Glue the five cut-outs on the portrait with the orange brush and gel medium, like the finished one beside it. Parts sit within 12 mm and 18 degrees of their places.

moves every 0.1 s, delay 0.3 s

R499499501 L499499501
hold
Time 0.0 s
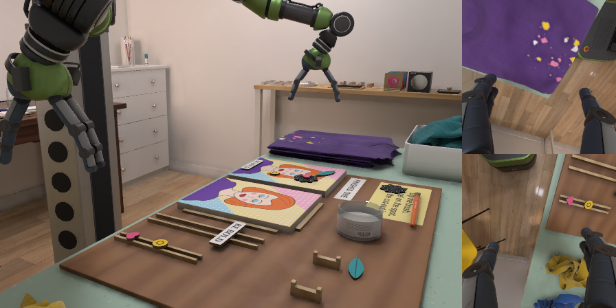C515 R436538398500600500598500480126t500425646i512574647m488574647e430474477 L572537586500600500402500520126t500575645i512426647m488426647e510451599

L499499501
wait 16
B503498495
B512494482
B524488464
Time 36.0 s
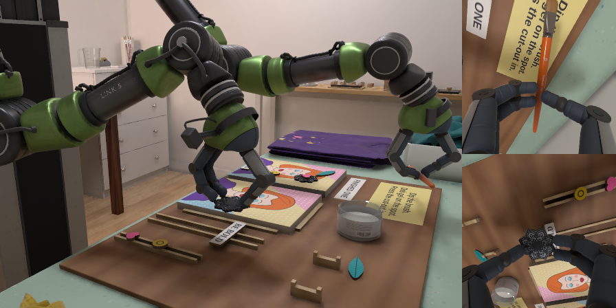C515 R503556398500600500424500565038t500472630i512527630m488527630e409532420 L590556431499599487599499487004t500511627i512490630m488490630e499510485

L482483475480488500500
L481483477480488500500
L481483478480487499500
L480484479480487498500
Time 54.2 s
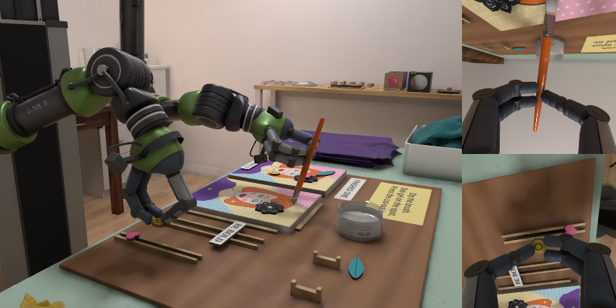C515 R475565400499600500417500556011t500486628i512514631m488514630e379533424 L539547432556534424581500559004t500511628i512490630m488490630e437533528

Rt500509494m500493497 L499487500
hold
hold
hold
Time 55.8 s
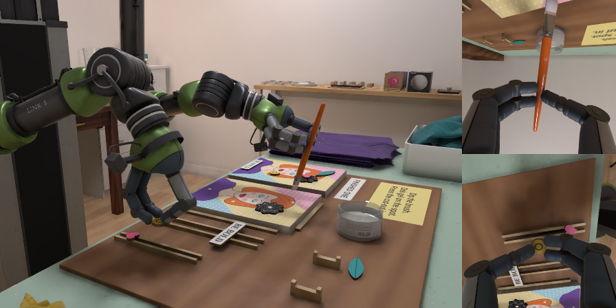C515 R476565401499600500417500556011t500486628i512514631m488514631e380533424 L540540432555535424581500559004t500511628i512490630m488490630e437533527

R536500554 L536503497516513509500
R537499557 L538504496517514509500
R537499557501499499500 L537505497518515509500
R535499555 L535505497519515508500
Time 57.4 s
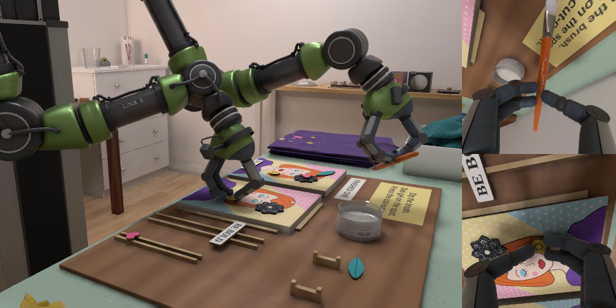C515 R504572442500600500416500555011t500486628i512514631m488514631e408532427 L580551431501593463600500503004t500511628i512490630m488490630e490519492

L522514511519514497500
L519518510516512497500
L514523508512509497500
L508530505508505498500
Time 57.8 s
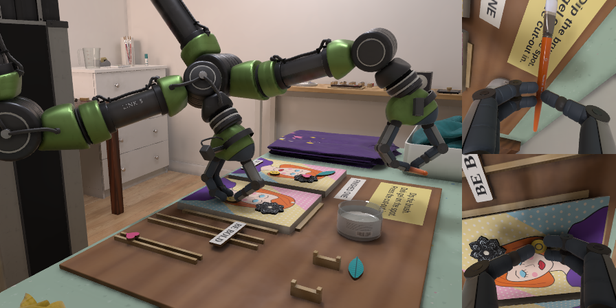C515 R504572442500600500416500555011t500486628i512515631m488514631e408532427 L589556435498599488599500484004t500511628i512490630m488490630e498512487

L503536503
R499500500 L500534501501501499500
L499529500t500492497
L499521500
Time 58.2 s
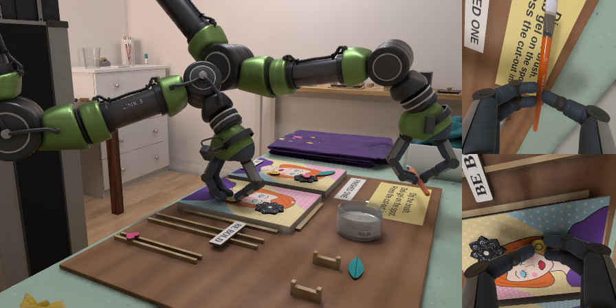C515 R504572442500600500416500555011t500486628i512515631m488514631e408532427 L593566437499600500597501476004t500511628i512490630m488490630e502508485

L499515500
L499509500
hold
hold
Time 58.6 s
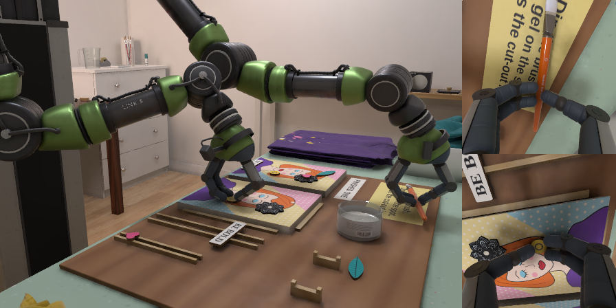C515 R504572442500600500416500555011t500486628i512515631m488514631e408532427 L593574437500600500597500476004t500511629i512490630m488491630e502508485

hold
Rt500507496i500494497m500495497 Lt500494497i500509493m500508494
R499498500t500502499i500498499m500498499 Lt500498499i500503498m500503498
R499494500t500499500i500501500m500501500 Lt500501500i500499500m500499500
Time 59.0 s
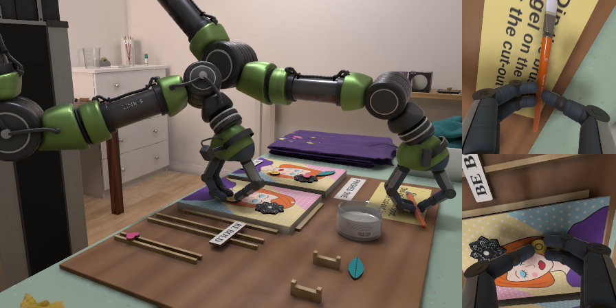C515 R504572442500600500416500555011t500486628i512515631m488514631e408532427 L593576437500600500597500476004t500511629i512490630m488491630e502508485

R500490498t500498500i500502500m500502500 Lt500502500i500498500m500498500
R503490494t500496500i500504500m500504500 Lt500503500i500497500m500497500
R505493489t500493501i500508500m500508500 Lt500504500i500496500m500496500
R507498487t500493501i500506500 Lt500507500i500493500m500493500
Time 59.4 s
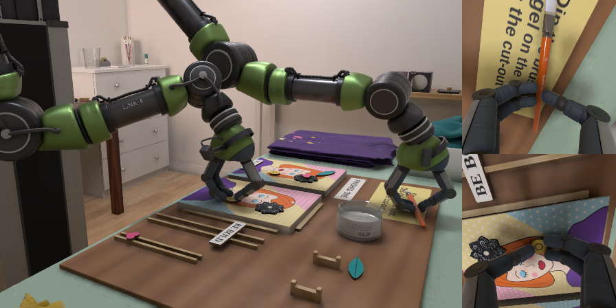C515 R504572442500600500416500555012t500485628i512515631m488514631e408532427 L593576437500600500597500476006t500512629i512489631m488490631e502508485

R507502486t500495501 Lt500505500
R505506490 L499494500
R502509495 L498488501
R500508499 L498481501t500500501
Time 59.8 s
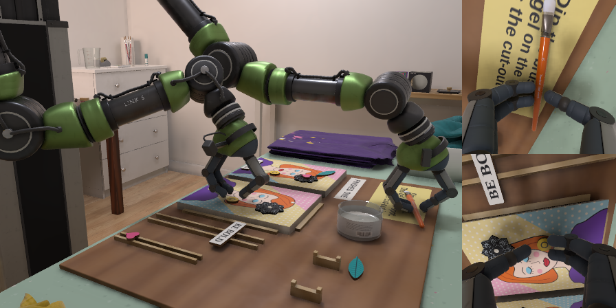C515 R506570438500600500416500555027t500478629i512522631m488522631e409532427 L593576437500600500597500476019t500519629i512483631m488483631e502508485

L498476501
R499502500 L498469499
R499500500 L496465498
R499495499m500501502 L487468496501501500500
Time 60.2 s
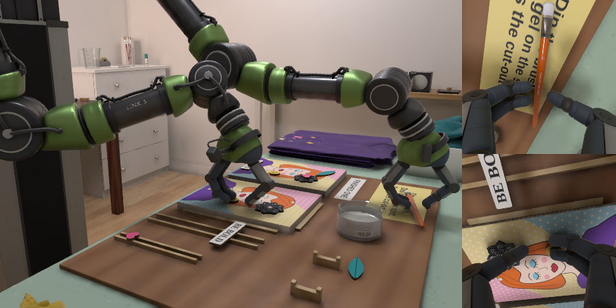C515 R507572437500600501416500555028t500477629i512522631m488522630e410532427 L593572437500600500597500476021t500520629i512481631m488482631e501509486

R498488499 L477475493501502500500
R494481497m500501502 L464485490500503500500
R489477494m500501500 L454492487500504500500
R480482487m500500499 L445497484500505500500
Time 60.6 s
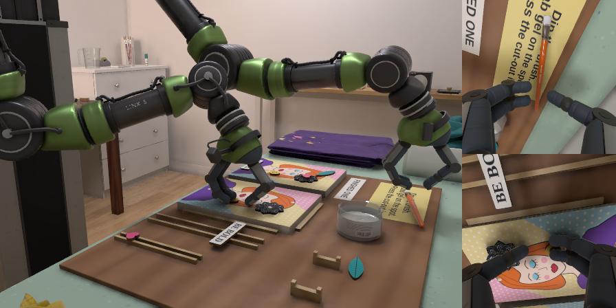C515 R507571437500600501416500555028t500477629i512522631m488523631e410532427 L590561436500600500597500475021t500520630i512481631m488482631e499511486

R472488481500499500500 L439499482500505500500
R461494475500498500500 L436500481500505500500
R454496470 L435500481500505501500
R448497466500498500500 L435499481500506501500
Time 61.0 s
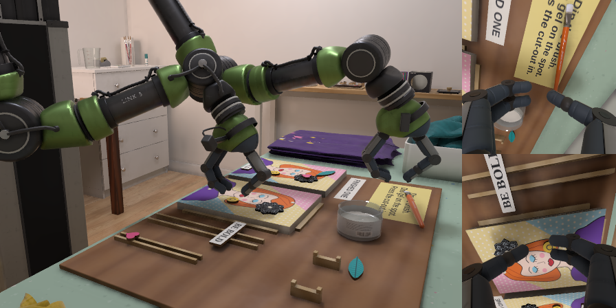C515 R502565434500600500416500555029t500477629i512522631m488523630e406533426 L573559431501600500595499470021t500520630i512481631m488482631e487519487

R446496464500498501500 L435499481500506501500
R445496464499497501500 L435500481500506500500
R446496465499497500500 L435500481501505500500
R449497467 L435500481500505501500
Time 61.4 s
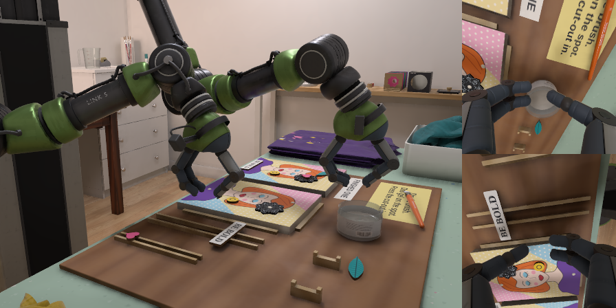C515 R486564423500600501415500553029t500477629i512522631m488523630e389534422 L552559425501600500593499464021t500520630i512481631m488482631e475525490

R455497470500498500500 L435500481500505501500
R466497478 L435500481500506501500
R476498485 L436500481500506500500
R486499492 L440500483500505500500
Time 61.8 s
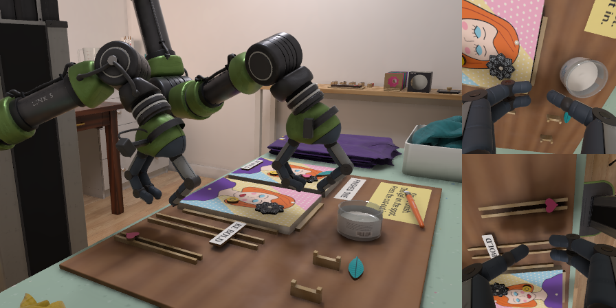C515 R470563412500600500414500550029t500477629i512522631m488523630e371532423 L532559419501600500591499459021t500520630i512481631m488482631e465528492

R493499496 L447500485500504500500
L459501489500503501500
L471502492500503501500
L484505496
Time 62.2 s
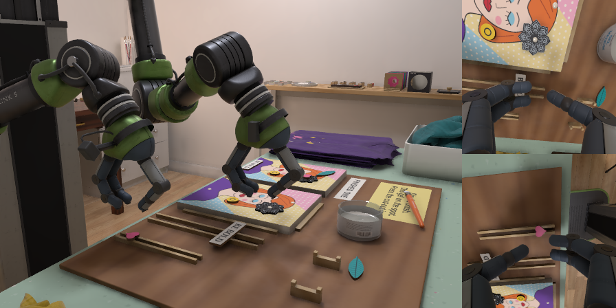C515 R462562407500600501413500549029t500477629i512522631m488523630e365530426 L511559412501600500588499453021t500520630i512481631m488482631e457530494

L492508499
L497508500
L499505501
hold
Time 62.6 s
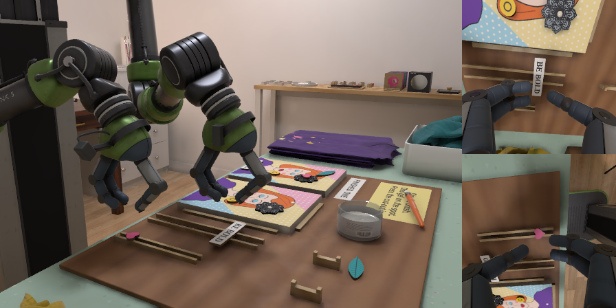C515 R462562407500600501413500549029t500477629i512522631m488523630e365530426 L502560410501600500587500451021t500520630i512481631m488482631e455530495

L500500501
hold
hold
R500505501500499500500 L500504501t500505500i500495500m500495500
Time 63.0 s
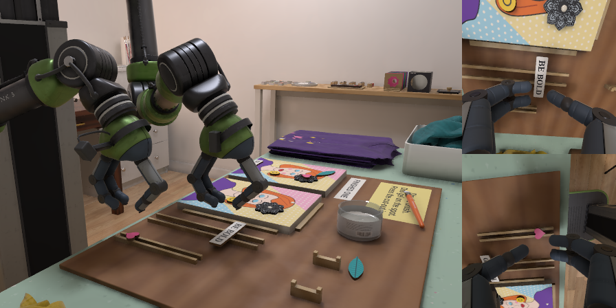C515 R462562407500600501413500549029t500477629i512522631m488523630e365530426 L502562410500600500587500451021t500520630i512481631m488482631e455531495

R500511501 L501510502
R500520501 L501520503
R500525501499499500500 L501525503
R500525501 L501525502
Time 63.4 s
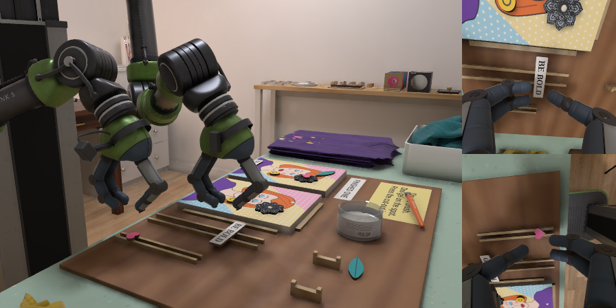C515 R462563407500600501413500549029t500477629i512522631m488523630e364530426 L502563409500600500587500451026t500522630i512479631m488479631e455531495

R500521501 L500521501
R500515501 L500516501
R500511501 L499512501
R499507501
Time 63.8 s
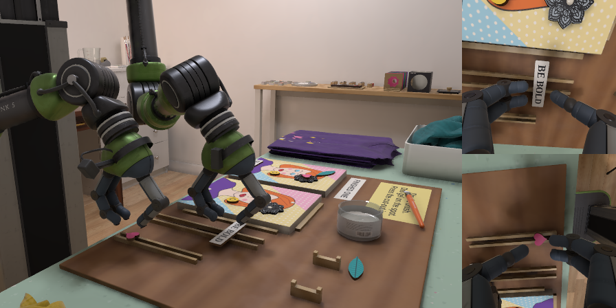C515 R462571407500600500412500548029t500477629i512522631m488523630e363530426 L502571410500600500587500451031t500525630i512477631m488477631e454531497

hold
hold
hold
Rt500504500i500495499m500495500 L500500501t500494500i500505500m500505500
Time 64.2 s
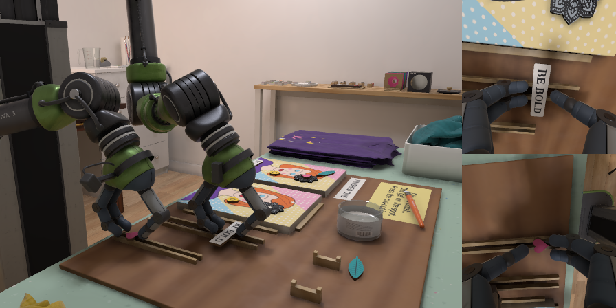C515 R463575407500600500412500548029t500477629i512522631m488523630e362529426 L502575410500600500587500451031t500525630i512477631m488477631e454531498

R500501500
Rt500504501i500495500 L500501501t500494500i500505500m500505500
Rt500504500i500495500m500495500 Lt500494500i500505500m500505500
Rt500504500i500495500m500495500 Lt500494500i500505500m500505500
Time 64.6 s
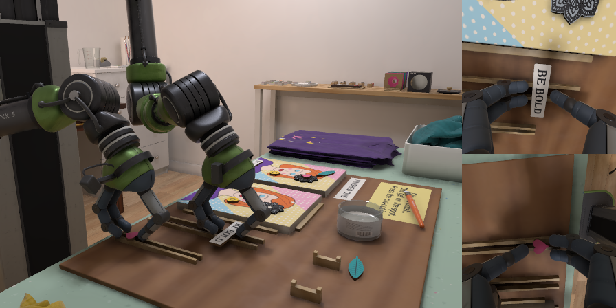C515 R462575407500600500412500548025t500479629i512520631m488521630e362529426 L502575410500600500587500451026t500522630i512479631m488479631e454531498

Rt500505500i500495500m500495500 Lt500499500i500505500m500505500
Rt500504500i500495500m500495500 Lt500497497i500502498m500502498
Rt500504500i500495500m500495500 Lt500496497i500502498m500502498
Rt500504500i500495500m500495500
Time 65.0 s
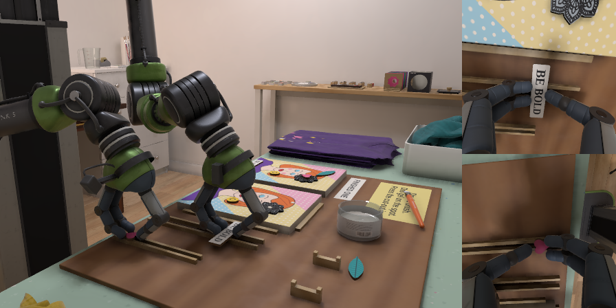C515 R463575407500600500412500548015t500483629i512514630m488515630e362529426 L502575410500600500587500451016t500516631i512483631m488483631e454531498

Rt500500501i500500499m500500499
Rt500503498i500498498m500498498 L499498501
Rt500507496i500495497m500495497 L499496501
R498499501t500509494i500493496m500494496 L499493500
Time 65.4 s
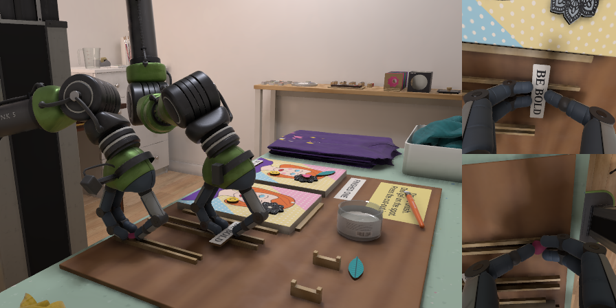C515 R463575406500600500412500548008t500486629i512510631m488511631e362529426 L502575410500600500587500451015t500516629i512483630m488483630e454531498

R499496501t500507496m500494497 L499490500t500498499i500502499m500502499
R499494501i500493496m500494497 L500483500t500497499i500503499m500503499
R500490501t500507496 L500478501
R500484501 L500477501t500496498
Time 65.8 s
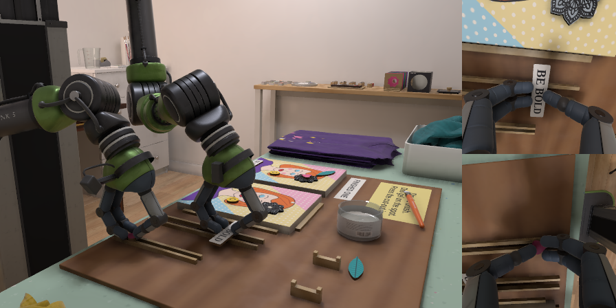C515 R463575407500600500412500548005t500488627i512510630m488510630e362529426 L502574410500600500587500451013t500514628i512484630m488484630e454531497

R500478501 L499481501t500495497i500504499m500504499
R499478501 L499488501
R499481501 Lt500494497i500505498m500505498
R499488501
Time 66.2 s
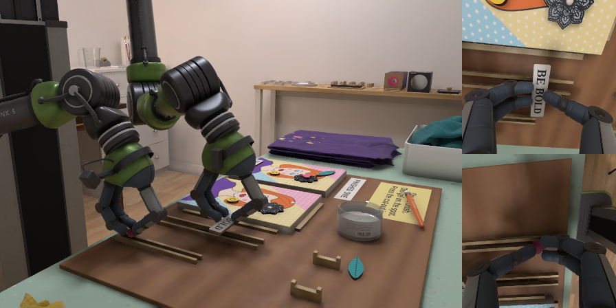C515 R463571407500600500412500548005t500488628i512510630m488510630e363530426 L502567410500600500587500451013t500514628i512484630m488484630e455531496

Lt500493496i500506497m500506497
Lt500492495
R500499501
hold
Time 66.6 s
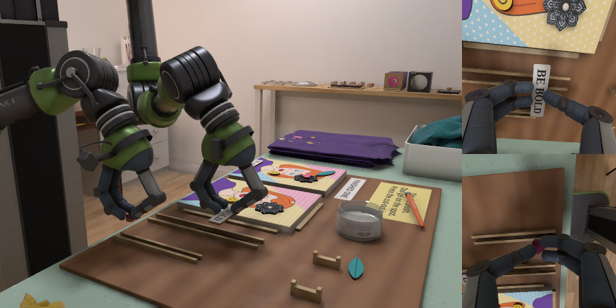C515 R462565407500600500412500548005t500488628i512510630m488510630e364530426 L502565410500600500587500451012t500514628i512484630m488484630e455531496

hold
hold
hold
R500500501
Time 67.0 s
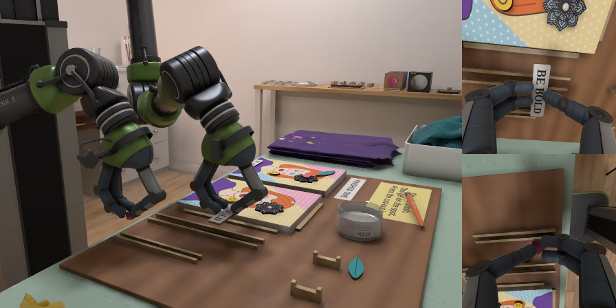C515 R462565407500600500412500548005t500488628i512510630m488510630e364530426 L502565410500600500587500451012t500514628i512484630m488484630e455531496

hold
hold
L498499508
L497499517
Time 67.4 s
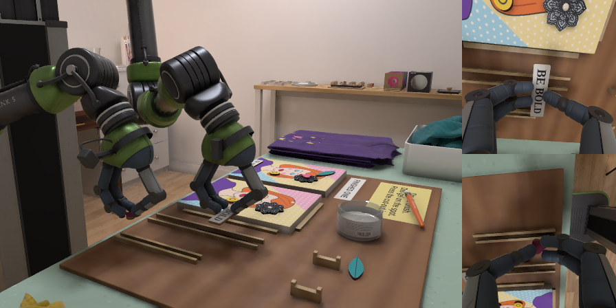C515 R463565407500600500412500548005t500488628i512510630m488510630e364530426 L502565410500600500587500451012t500514628i512484630m488484630e455531496

L493499533
L491499546
L488499558
R501499502 L487499565
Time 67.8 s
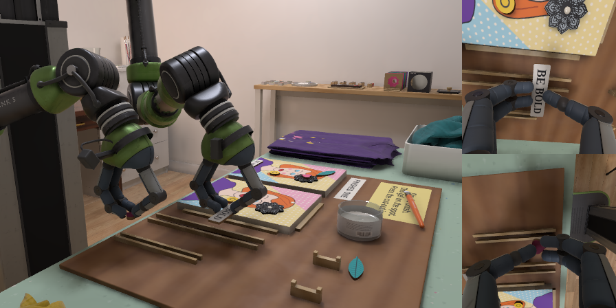C515 R463565407500600500412500548005t500488628i512510630m488510630e364530426 L502565413500600500587500451012t500514628i512484630m488484630e453532500

R507499504 L486499568
R515499507 L486500568
R528500513 L487500565
R541500518 L487500560
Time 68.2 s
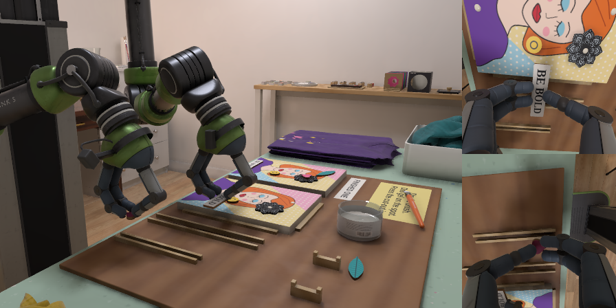C515 R463565407500600500412500548005t500488628i512510630m488510630e365530425 L497565435500600500587499451012t500514628i512484630m488484630e446534518

R553499524 L490501549
R559499527 L492504536
R562499528 L495512522
R563499528 L497518512
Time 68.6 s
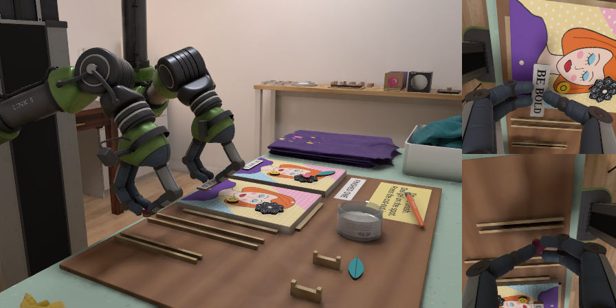C515 R473565411500600500412500548005t500488628i512510630m488510630e377533423 L494565454500600500587499451012t500514628i512484630m488484630e435532536

R563499529 L499520505
R562499528 L499516501
R560499527 L499510500
R555499525
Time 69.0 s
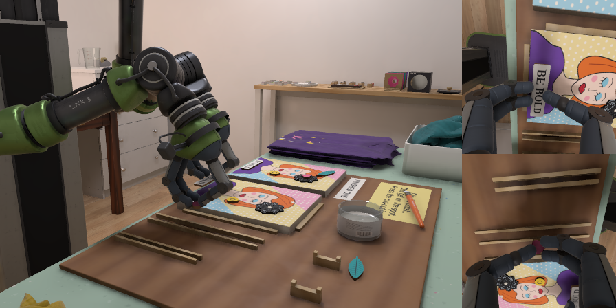C515 R497565422499600500412500548005t500488628i512510630m488510630e399534423 L492570461500600500587500451012t500514628i512484630m488484630e431530541

R545499521
R534501516
R521508510 Li500507497m500507497
R511514505
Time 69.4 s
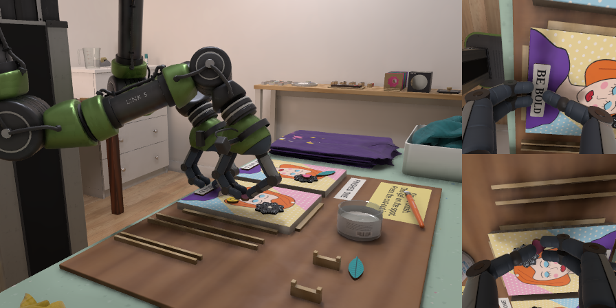C515 R514565429499600500412499548005t500488628i512510630m488510630e418530426 L492572461500600500587500451012t500514628i512484630m488484630e431530542

R503517502
R500515500
hold
R499504500
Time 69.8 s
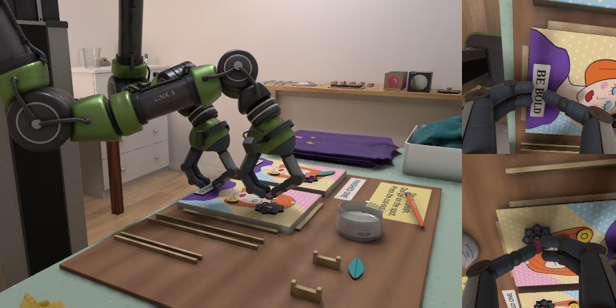C515 R522568433499600500412500548005t500488628i512510630m488510630e423528428 L492572461500600500587500451012t500514628i512484630m488484630e431530542

hold
hold
Rt500506497i500494497m500496499 L499499500t500494497i500506497m500506497
R499498500t500502499i500498499m500499500 L499498500t500498499i500502499m500502499
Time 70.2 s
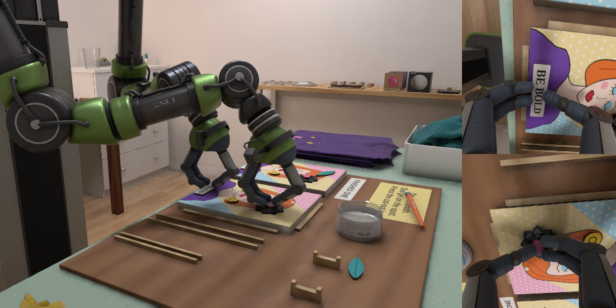C515 R522571433500600500412500548005t500488628i512510630m488510630e422528428 L492572461500600500587500451012t500514628i512484630m488484630e431530542

R499494500t500499500i500501500m500501500 L500495500t500501500i500499500m500499500
R500490498t500498500i500502500m500502500 L501491499t500502500i500498500m500498500
R505490494t500496500i500504500m500504500 L505491497t500504500i500496500m500496500
R509493489t500490501i500511500m500510500 L509494494t500508500i500495500m500495500
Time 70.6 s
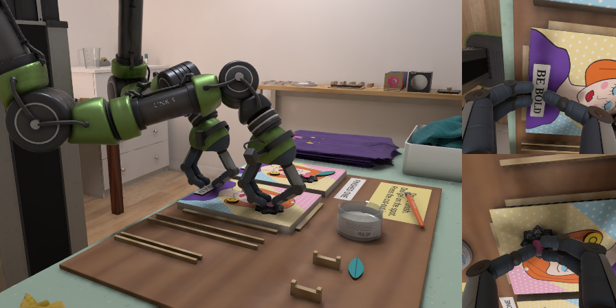C515 R522571433500600500412500548006t500488628i512510630m488510630e422528428 L492572461500600500587500451013t500514628i512484630m488484630e431530542

R512498485t500486501i500516500m500515500 L511499492t500507501
R512501485t500489501 L511502492i500497500m500497500
R509506489t500493501m500508501 L507506495
R504509495 L503508497
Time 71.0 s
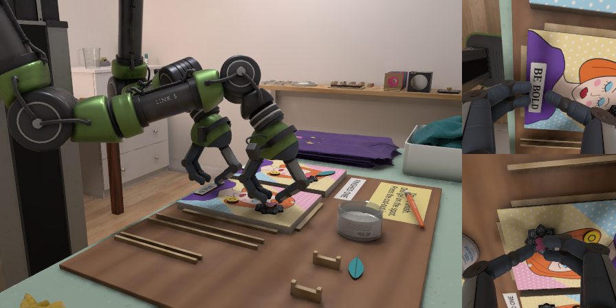C515 R524569430500600500412500548025t500478629i512520630m488519630e425528427 L495570460500600500587500451024t500521628i512479631m488479630e432531539

R500508498 L500508500
Rm500501500 L499504500
hold
L499501500t500501500
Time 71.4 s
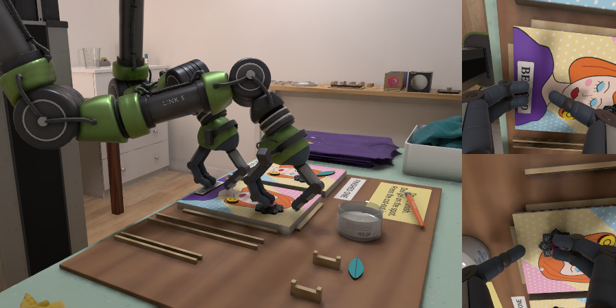C515 R527571427500600500412500548039t500472629i512528630m488527630e426527426 L497572458500600500587500451027t500522629i512478630m488478630e433531537

R499496499500499500500m500502502 L499495500
R499488500 L499487500i500499502m500499502
R499477499500500500500m500502502 L499472501
R500469498 L499459503i500500501
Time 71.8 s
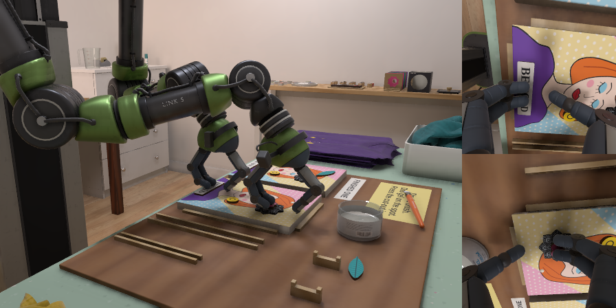C515 R527571427500600500412500548039t500471629i512528630m488527630e426527426 L497572458500600500587500451028t500523629i512478630m488478630e433531537

R504470491500504500500m500499499 L501452509i500500499m500500499
R510475482500507500500m500499499 L502450516
R517485471500511500500 L504452523
R521493462500513500500 L504456527
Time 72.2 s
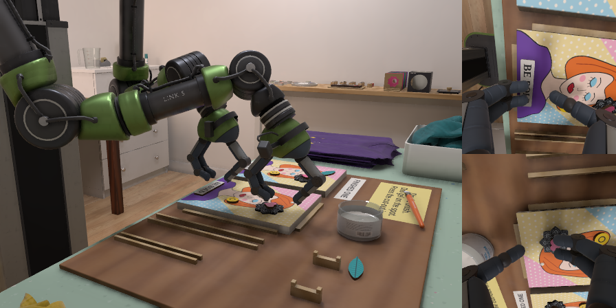C515 R527564427500600500412500548040t500471629i512528630m488529631e428526426 L497563459500600500587500451029t500523629i512478631m488477631e434532535

R526498454500516500500 L504465524
R529499449500518500500 L502474518
R530499446499519499500 L501485510
R530499447499519499500
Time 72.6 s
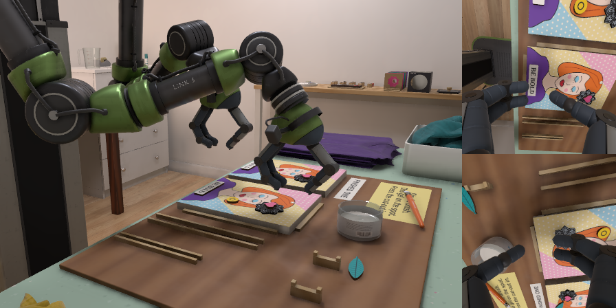C515 R534559415499600500420499560039t500471629i512528630m488528631e436522423 L499546468500600500587500451029t500523629i512478630m488478630e433532533

R527499452499517499500
R523499459500515500500
R517502468500512500500
R512506477500508500500
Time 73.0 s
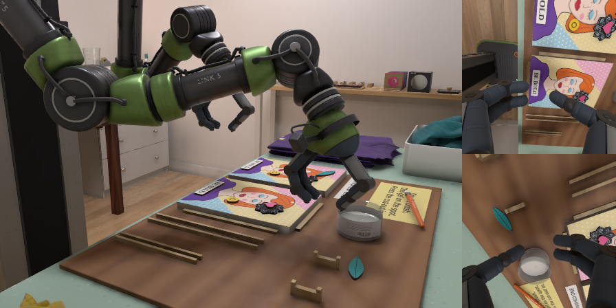C515 R545559398500600500435500576039t500471629i512528630m488528631e448515418 L499542470500600500587500451029t500523629i512478630m488478630e433532532

R506510487499505499500
R502512494
R500510499
R499506500
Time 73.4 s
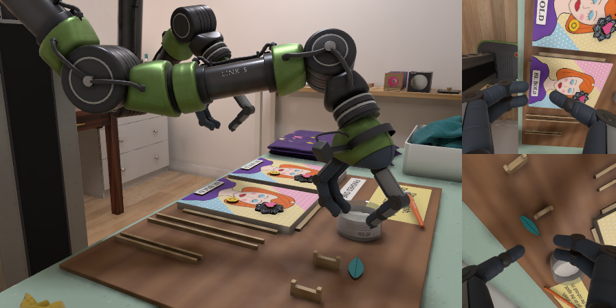C515 R549561389499600501444499583039t500471629i512528630m488528631e454509414 L499542470500600500587500451029t500523629i512478630m488478630e433532532

R499503500
hold
hold
hold
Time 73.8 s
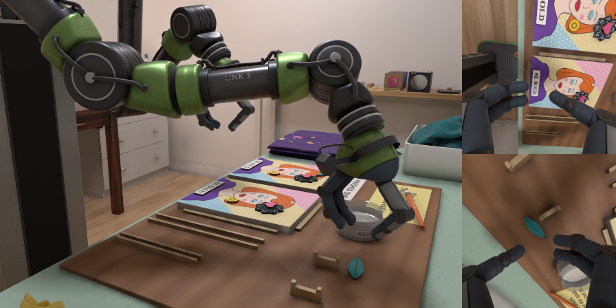C515 R550564388500600500445500584039t500471629i512528630m488528631e454509414 L499542470500600500587500451029t500523629i512478630m488478630e433532532

hold
hold
hold
R498498500
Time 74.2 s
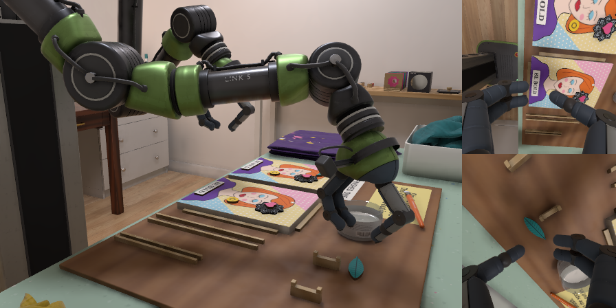C515 R550564388500600500445500584039t500471629i512528630m488528631e454509414 L499542470500600500587500451029t500523629i512478630m488478630e433532532

hold
hold
hold
hold
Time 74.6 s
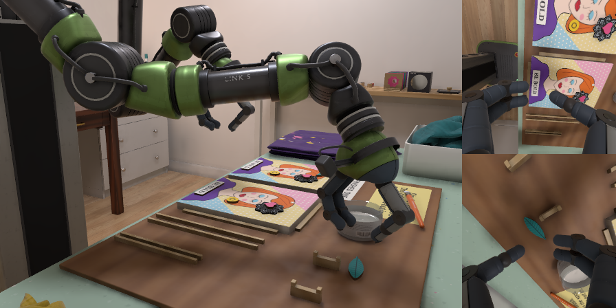C515 R550564388500600500445500584039t500471629i512528630m488528631e454509414 L499542470500600500587500451029t500523629i512478630m488478630e433532532

R499504500500498500500t500501500i500499500m500499500
R499509499500496500500t500505498i500497499m500497499
R499516499501493500500t500502500i500499500m500499500
R500520499501491500500t500505498i500496499m500496499
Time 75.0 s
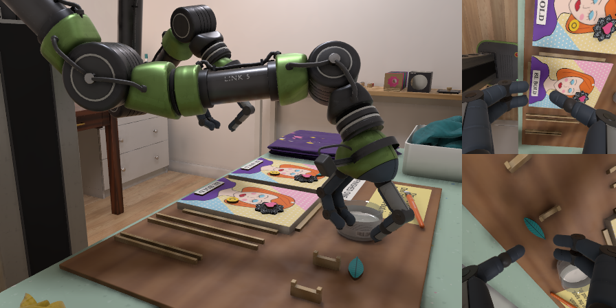C515 R550564388500600500445500583039t500471629i512528630m488528631e454509414 L499542470500600500587500451029t500523629i512478630m488478630e433532532

R499523500t500499501i500500501m500500501
R499523500500496500500t500498501
R499520500
R499515500m500501500
